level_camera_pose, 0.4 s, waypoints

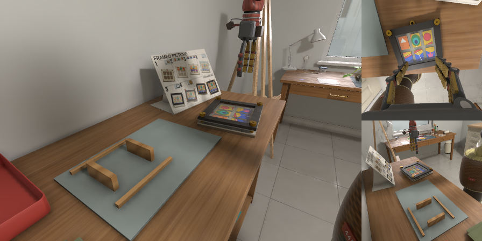R 258 156 777, 0 100 1, 59 -1 81, 80. Base. Camera 1218, -1 44 90, 100 1 0
R564539444500600501559499581080 B500500500

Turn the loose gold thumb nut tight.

R566538442500600500559500581080
